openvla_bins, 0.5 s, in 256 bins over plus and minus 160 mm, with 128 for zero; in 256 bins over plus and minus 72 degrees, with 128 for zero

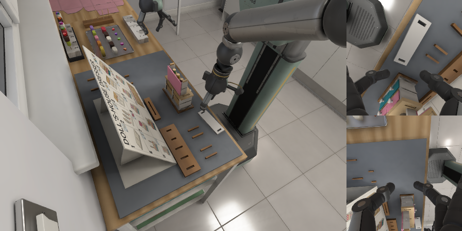R -93 -378 841, -3 58 81, 88 -36 30, 36, tips 0 -28 145, 23 102 130, 0 26 147, -23 102 129. L 138 -48 765, -14 62 77, -54 61 -59, 53, tips 0 38 135, 23 -103 129, 0 -33 132, -23 -102 129. Base. Camera 1471, 5 -58 -81

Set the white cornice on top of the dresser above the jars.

128 128 128 128 128 128 72 128 128 128 128 128 128 128 128 128 128 128 128 144 166 133 128 155 149 98 128 127 126 128 128 129 128 128 129 128 128 127 128 128 128
